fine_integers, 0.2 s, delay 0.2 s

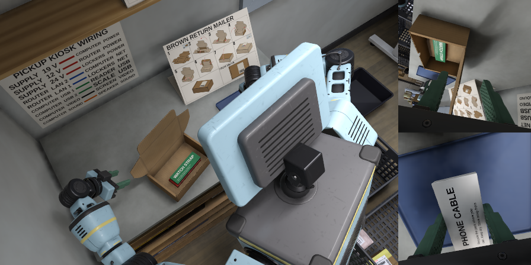R 373 -428 867, 0 0 -100, -91 41 0, 53. L 592 151 1007, -10 -66 -74, 99 -10 -5, 50. Base. Camera 67 326 2134, 30 -37 -88, -84 -53 -6
37275,-42810,86656,-16997,26376,21,5325,59235,15122,100688,18985,17400,-7758,4999,0,0,0

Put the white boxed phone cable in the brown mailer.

40258,-32467,90911,-18218,25489,12,4557,59234,15144,100714,18985,17397,-7760,4999,-4,-11,-2
